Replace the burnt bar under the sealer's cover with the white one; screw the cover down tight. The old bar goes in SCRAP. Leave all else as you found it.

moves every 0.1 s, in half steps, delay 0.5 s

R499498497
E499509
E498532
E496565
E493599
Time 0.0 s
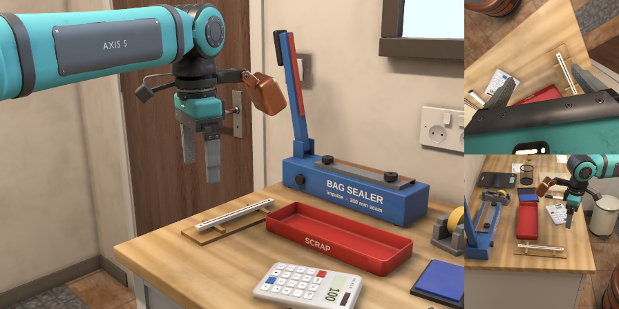C517 R480565443500600500460500592110

E491625
E490640
R499496497 E491640
E492627
E493600
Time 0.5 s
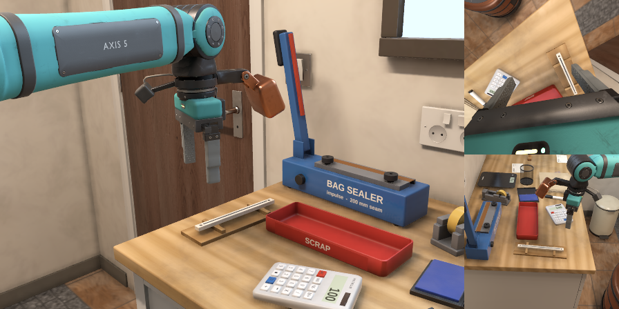C517 R480565443500600500460500592110

E496564
hold
hold
hold
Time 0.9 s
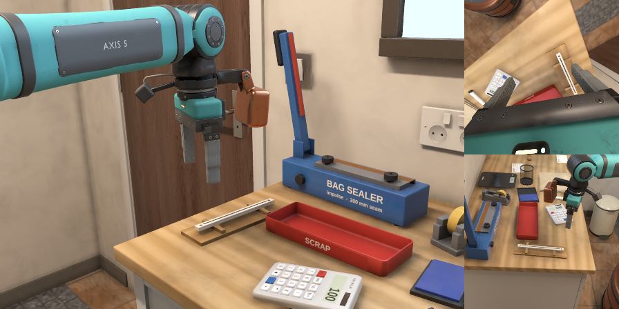C517 R480565443500600500460500592110

hold
hold
hold
hold
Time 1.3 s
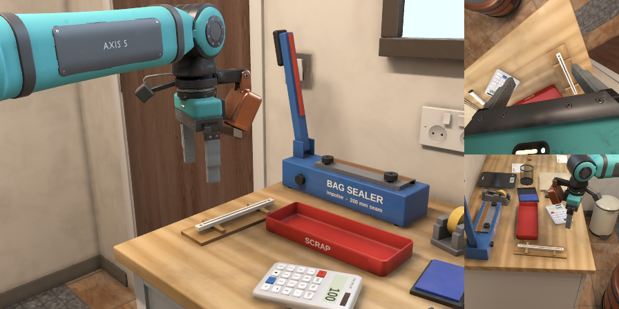C517 R480565443500600500460500592110

B507502500
B520507500
B535512500
B544515500
B546515500
B539513500
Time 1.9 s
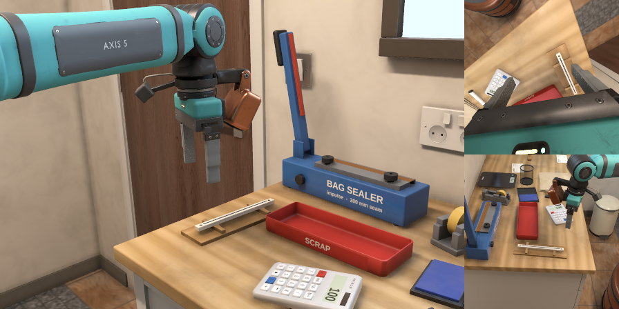C517 R480565443500600500460500592110

B526509500
hold
hold
hold
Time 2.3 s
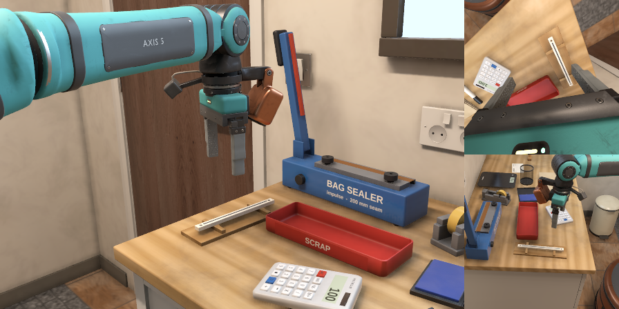C517 R495565457500600500460500592110

hold
hold
hold
hold
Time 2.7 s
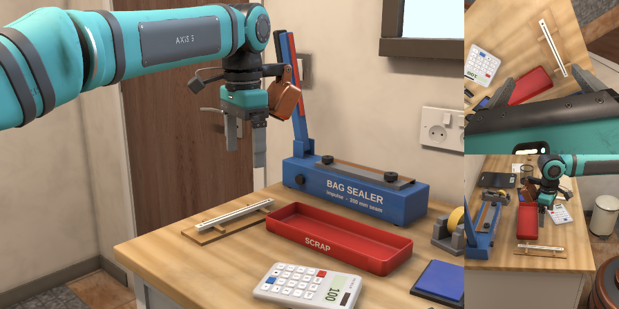C517 R498565459500600500460500592110

R515498500500518500460
R538502503500538500460
R566504508500568500460
R587506511500590500460
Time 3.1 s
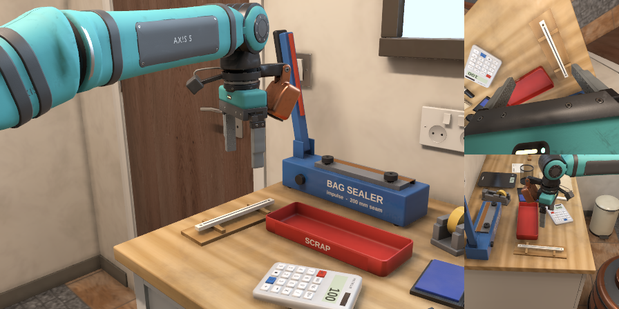C517 R498565460500600500460500592110

R604506514500608500500
R615508515500618500500
R621510516500624498500
R624510516500628498500
R624510516499628498500
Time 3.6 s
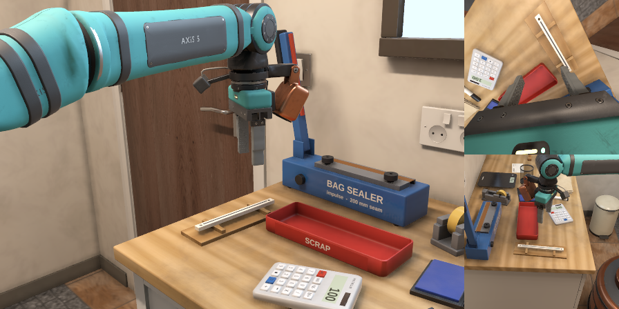C517 R507566461500600500488500599047

R623510517500628500500
R624510516500628500500
R623508516500628500500
R623508517501628498500
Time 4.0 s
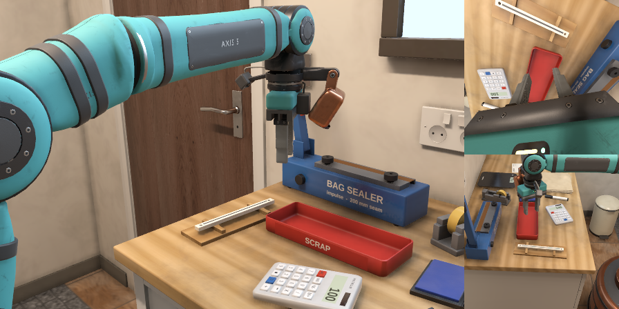C517 R523567464499600500544500590043

R623508518501628498500
R617510515500622498500
R606510513500610500500
R584516510500586500500
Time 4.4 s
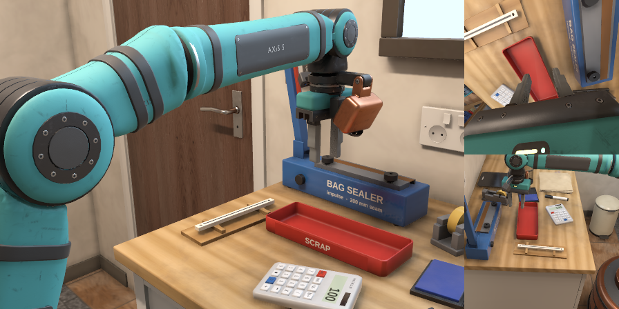C517 R545569467499600500595501532043

R558520506500562500500
R532516501500536500500
hold
hold
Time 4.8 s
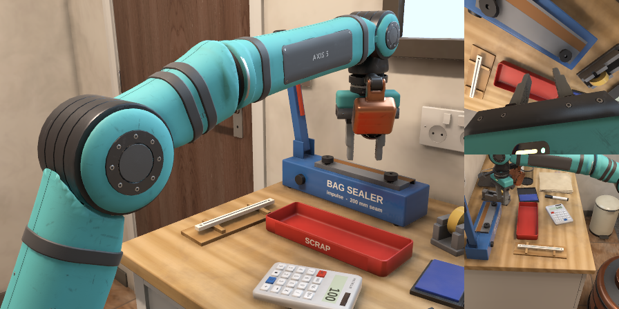C517 R562571470500600500596500472043

hold
hold
hold
hold
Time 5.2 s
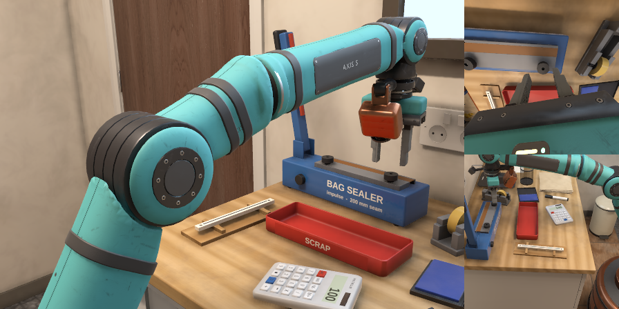C517 R571574471500600500581500441043

R498496497
R496494495
hold
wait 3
R498514497
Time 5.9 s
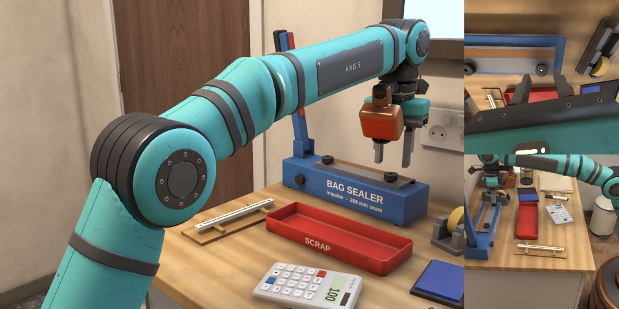C517 R571574471500600500581500441043

R500530497
R500544497
R500542497
R498530497
hold
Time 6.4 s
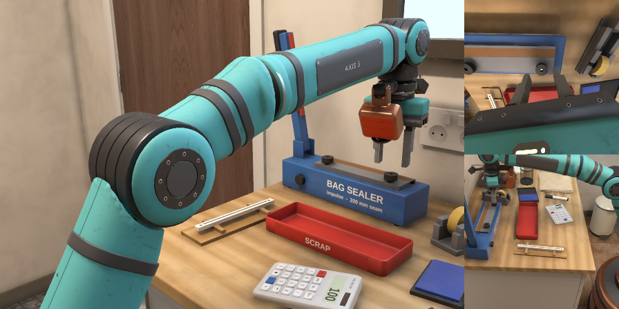C517 R571575471500600500581500441043

R499504498
R499500498
R499498498500500500460
R499498498500500500460
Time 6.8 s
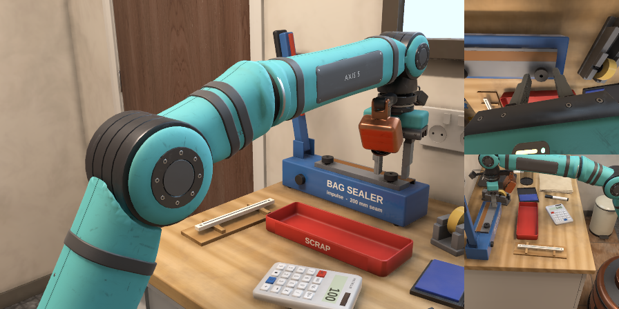C517 R571581471500600500581500441043

R499496498500500500472
hold
R500496497500494500500
R500496497500454500500
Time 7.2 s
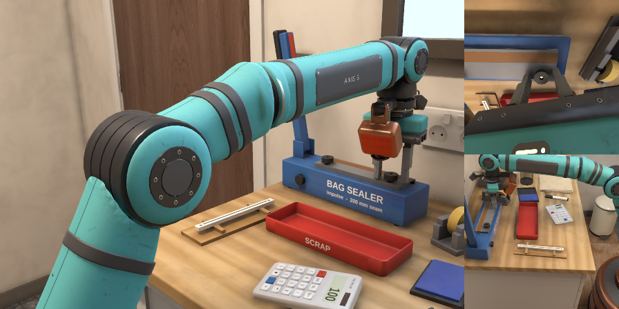C517 R571582471500600500581500441028

R500496497502410499500
R498496497502372499500
R498496496502356499500
R499496496500350500500
R498496496500348500500
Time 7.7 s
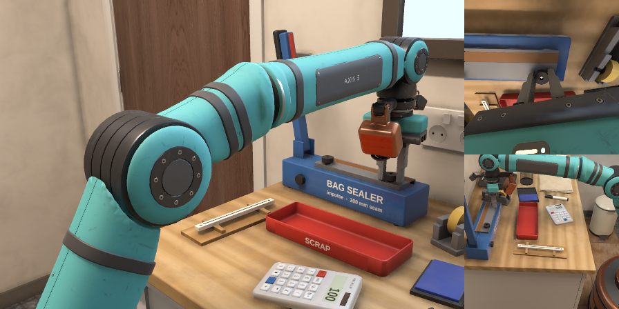C517 R571582471500600500587500451024

R499496496500348500500
R500496496500346500500
R499496497500346500500
R499496496500346500500
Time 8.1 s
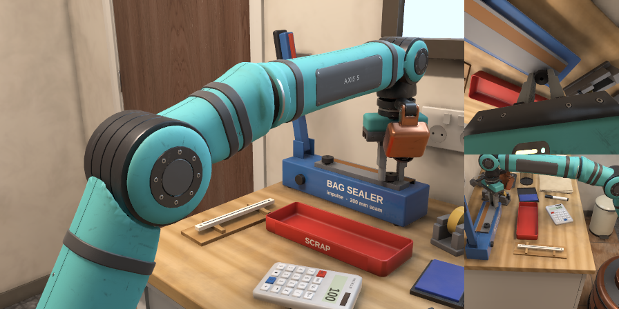C517 R571582471500600500599500515024

R499496496500348500500
R499496496500348500500
R499496496500348500500
R500496496500346500500
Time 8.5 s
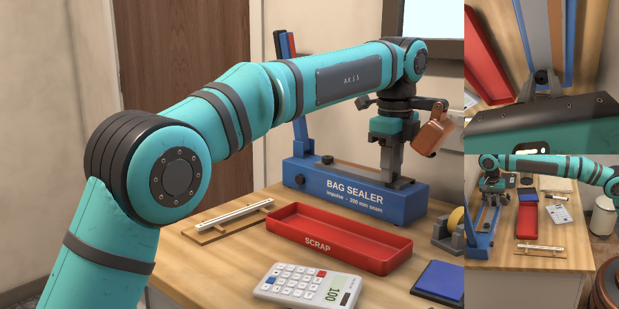C517 R571582471500600500555500583024

R499496498500346500500
R499496497500346500500
R500496497500348500500
R500496497500348500500
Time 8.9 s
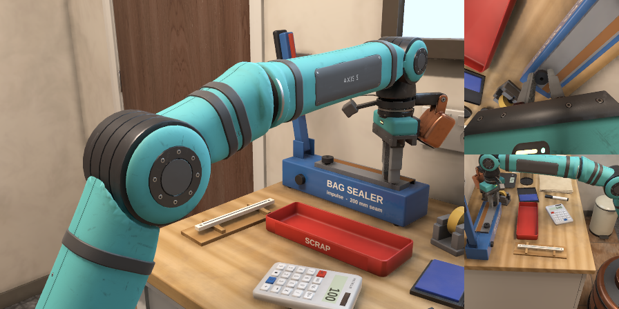C517 R571582471500600500465500594024

R499496498500348500500
R499496498500346500500
R500496498500346500500
R498496498500346500500
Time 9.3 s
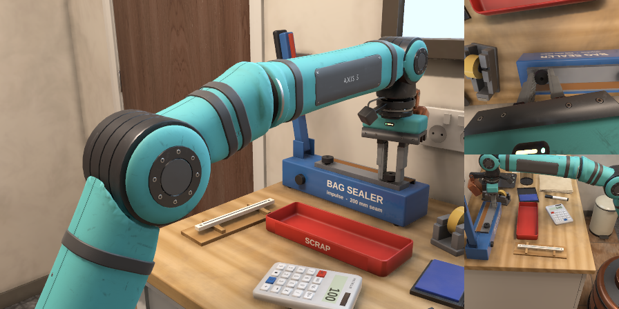C517 R571582471500600500411500546024

R499496497500346500500
R499496497500346500500
R499496496500348500500
R498496497500348500500
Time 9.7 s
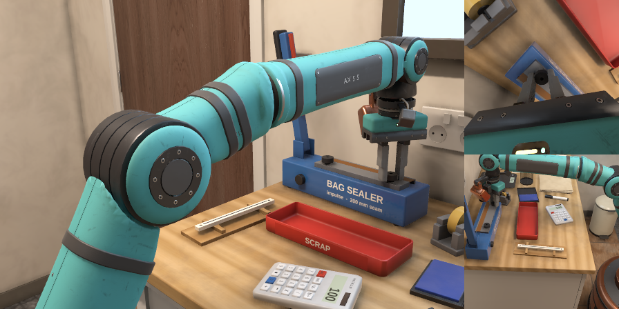C517 R571582471500600500406500465024

R499496496500348500500
R497496496500354500500
R498496496500392500500
hold
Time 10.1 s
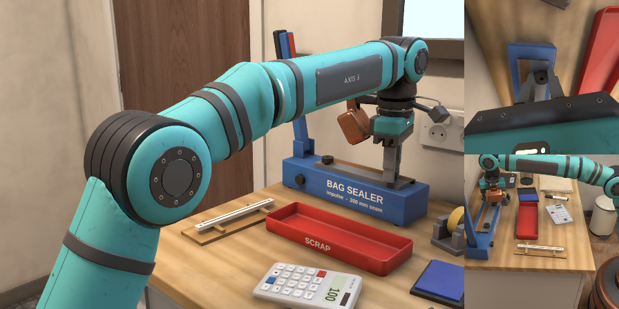C517 R572582471500600500464500407024

hold
hold
hold
hold
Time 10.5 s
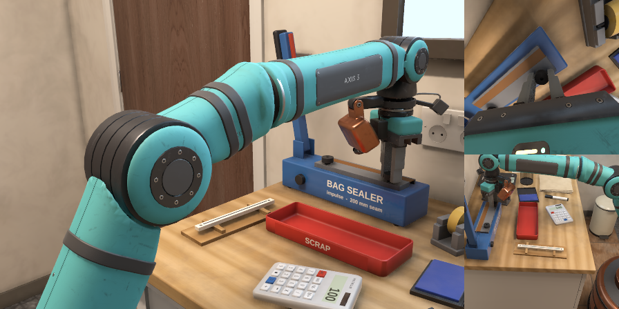C517 R571582471500600500539500408024

R498496496500544500511
R498496496500586500500
R499498497500622500500
R499498497500634500500
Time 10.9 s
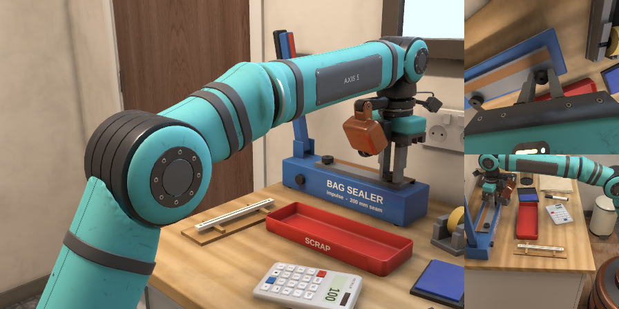C517 R571582471500600500549500413024

R500498498500640500500
R498496498502640500500
R500496498502640500500
R498496496502640499500
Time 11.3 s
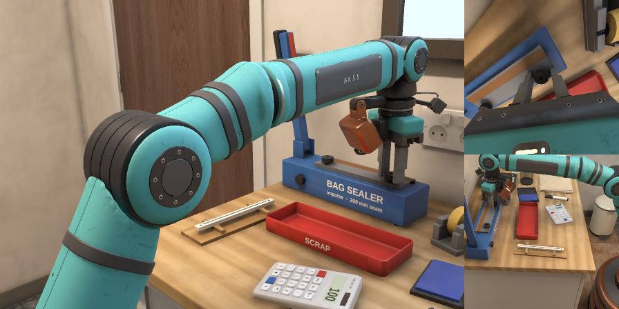C517 R571582471500600500517500401035

R498496497500642500500
R497498497500642500500
R499498497500642500500
R499498497500640500500
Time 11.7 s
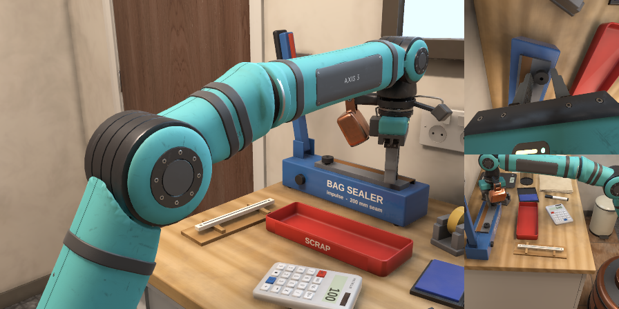C517 R571582471500600500436500423035

R500496498500640498500
R498496498500640498500
R498496498500642500500
R499496496500642500500
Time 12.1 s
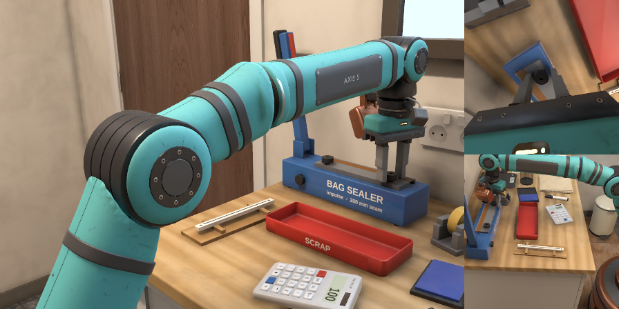C517 R571582471500600500401500490035

R501498497500642500500
R500498497500640500500
R498496499501640498500
R499496497501640498500
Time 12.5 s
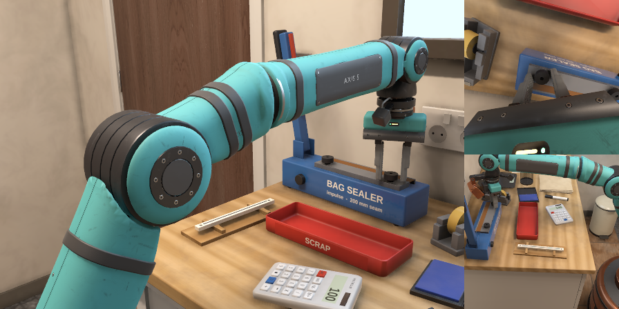C517 R571582471500600500416500554035

R499496498500642500500
R498496498500628500465
R500498498500556500500
R499496496500472500500
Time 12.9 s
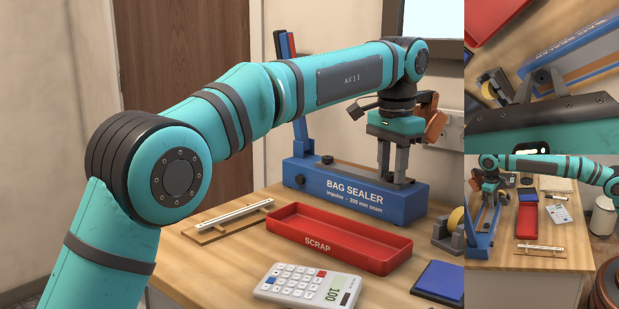C517 R572582471500600500477500597035

R498496496500406500500
R499496496500374500500
R497496497500362500500
R498496496500360500500
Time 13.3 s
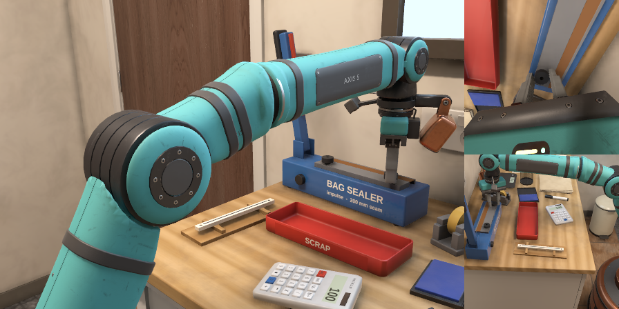C517 R571582471500600500543500591025

R498496498500360500500
R499496497500360500500
R498496496500358500500
R498496496500358500500
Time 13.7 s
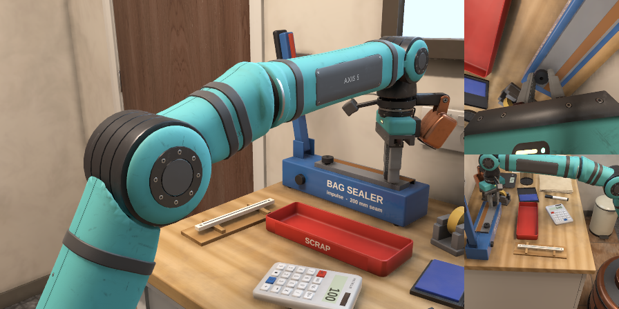C517 R571582471500600500477500597025

R499496496500358500500
R498496496500358500500
R499496496500360500500
R500496498500360500500
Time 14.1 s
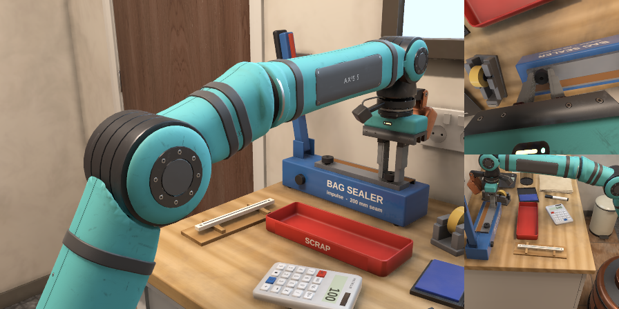C517 R571582471500600500422500562025

R498496498500358500500
R499496498500358500500
R499496497500358500500
R498496496500360500500
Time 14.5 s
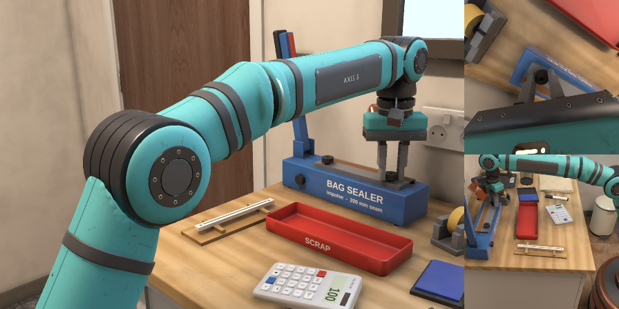C517 R571582471500600500402500480024

R497496497500360500500
R498496496500358500500
R499496496500358500500
R498496496500366500500
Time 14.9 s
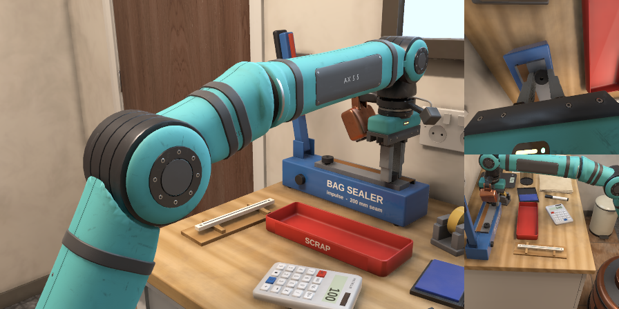C517 R571582471500600500444500417024

R498496496500402500500
hold
R499496497500476500500
hold
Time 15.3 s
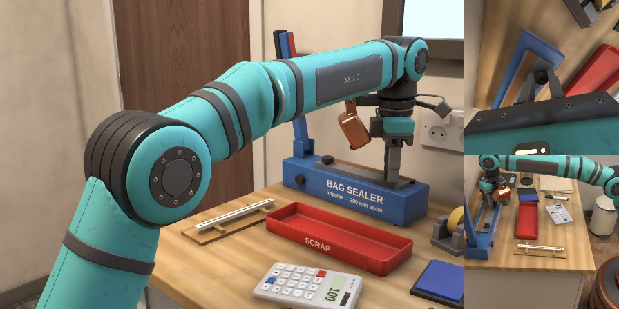C517 R571582471500600500508500400024

hold
hold
R498496496500542500511
R499496497500586500500
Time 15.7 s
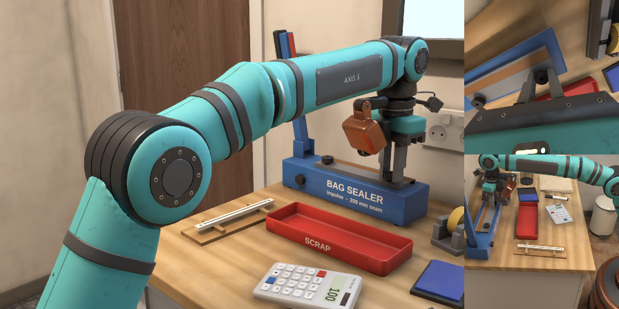C517 R571582471500600500548500412024

R499496497500622500500
R499498497500636500500
R498498498500640500500
R498498496500640500500
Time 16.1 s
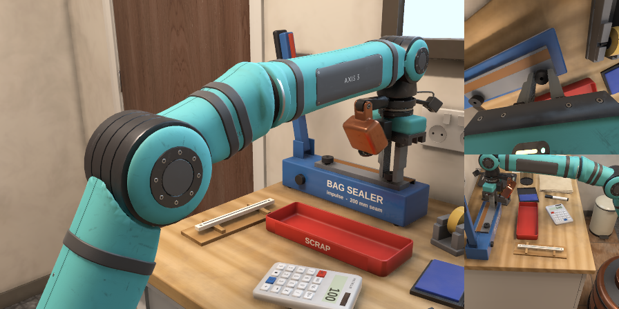C517 R571582471500600500546500411030

R499496496500640500500
R498496496500640500500
R499496498502640499500
R499498499501642499500
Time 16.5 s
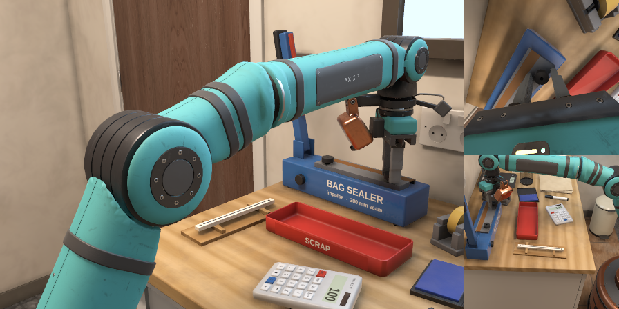C517 R571582471500600500479500402035

R499498497501642498500
R499498497500642500500
R498496498500640500500
R498496498500640500500
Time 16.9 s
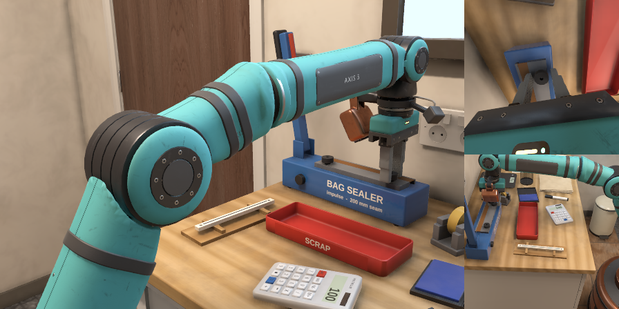C517 R571582471500600500412500453035

R499496496500640500500
R499496496500642500500
R500496496500642500500
R499498499501642499500
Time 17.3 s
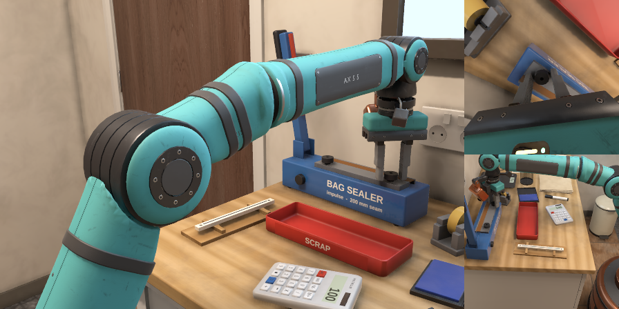C517 R571582471500600500402500518035

R498498499501640498500
R499496497500640500500
R498496498500640500500
R500496498500628500465
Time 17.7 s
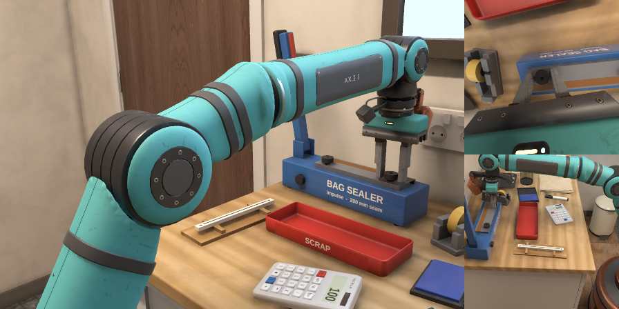C517 R571582471500600500451500587035

R500498498500556500500
R499496496500472500500
R498496496500406500500
R499496496500374500500
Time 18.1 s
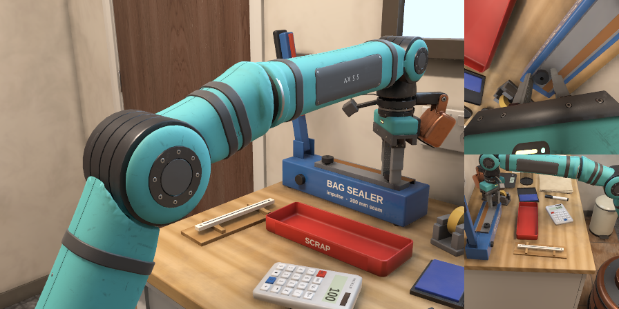C517 R571582471500600500525500597033

R497496497500364500500
R498496496500360500500
R498496498500360500500
R499496497500358500500
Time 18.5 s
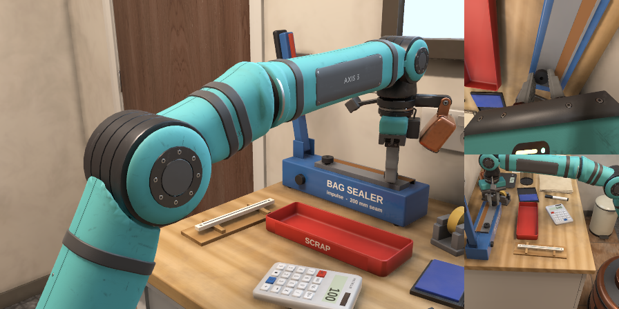C517 R572582471500600500524500597024

R498496496500358500500
R498496496500358500500
R499496496500360500500
R498496496500360500500
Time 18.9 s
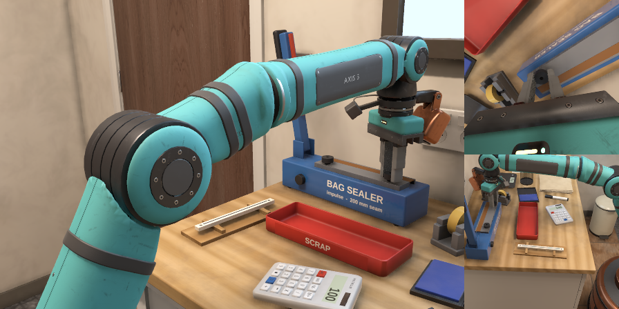C517 R572582471500600500451500587024

R499496496500360500500
R500496496500358500500
R498496496500358500500
R499496496500358500500
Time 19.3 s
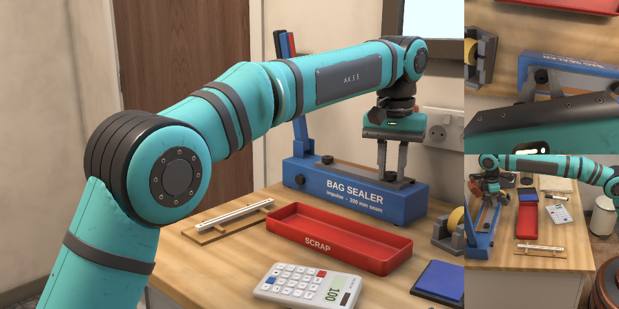C517 R571582471500600500402500518024

R500496496500358500500
R500496497500358500500
R499496496500360500500
R500496496499360498500
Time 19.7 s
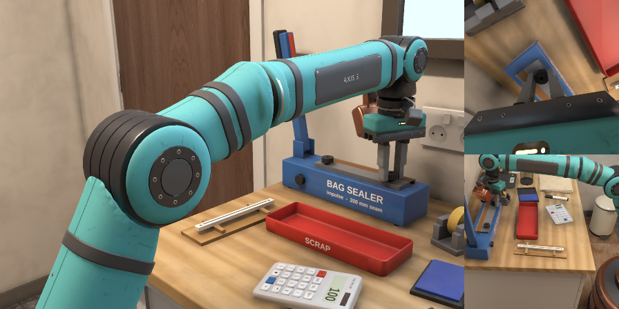C517 R571582471500600500412500453024

R499496496499360498500
R500496496498366498500
R500496496498402498500
R501496498498442499500
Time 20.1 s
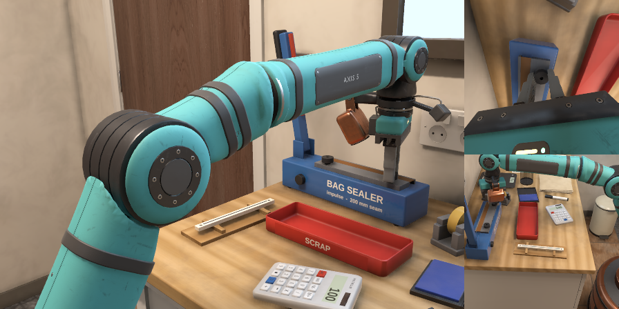C517 R571582471500600501470501405024

hold
hold
hold
hold
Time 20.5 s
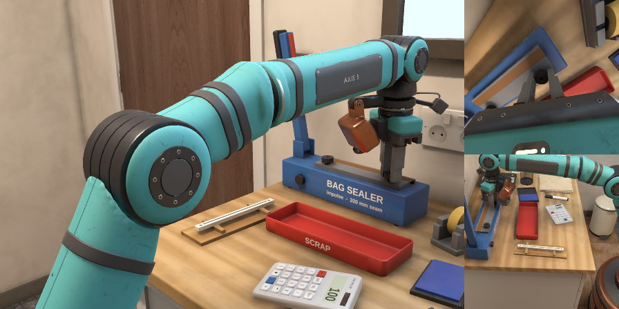C517 R571582471500600500540500408024

R499498497500500500500
hold
hold
hold
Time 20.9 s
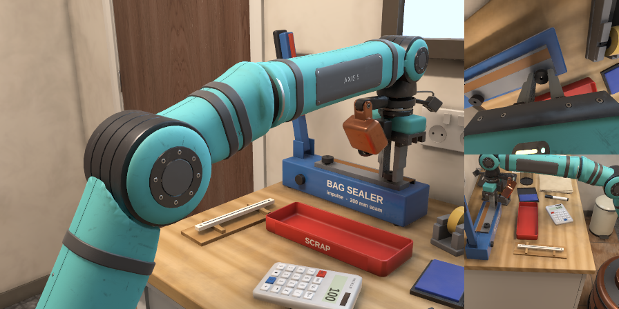C517 R571582471500600500550500413024

R499496497498544499511
R499496497498588499500
R499496497500622500500
R497496497501636498500
R499496496500640500500
R498498496500640500500
R500498498500640500500
